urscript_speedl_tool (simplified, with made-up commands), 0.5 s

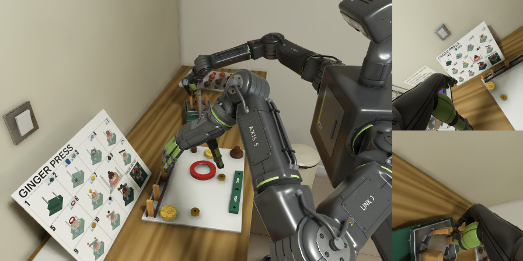R -24 608 1275, 19 95 25, -73 -4 68, 2, tips 15 34 124, 16 58 126, 7 45 63, -10 43 56, -22 42 51. L -8 429 535, 0 100 0, 99 0 -10, 96, tips 15 12 123, 21 -106 124, 4 -106 125, -13 -107 122, -28 -104 102. Base. Camera 736, -1 54 84, 100 1 0

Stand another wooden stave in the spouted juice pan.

right: speedl(in_tool([-0.001, -0.001, -0.004, 0.00, 0.00, 0.00]), a=5)
right: rq_move(226)
right: set_thumb([-0.001, -0.011, 0.001])
right: set_index([-0.002, 0.012, -0.001])
right: set_middle([0.000, -0.004, 0.017])
right: set_ring([0.000, -0.005, 0.010])
right: set_little([0.000, -0.005, 0.009])
left: speedl(in_tool([0.000, 0.000, 0.000, 0.00, 0.00, 0.00]), a=5)
left: rq_move(0)
left: set_thumb([0.000, 0.000, 0.000])
left: set_index([0.000, 0.000, 0.000])
left: set_middle([0.000, 0.000, 0.000])
left: set_ring([0.000, 0.000, 0.000])
left: set_little([0.000, 0.000, 0.000])
set_base([0.000, 0.000, 0.000])
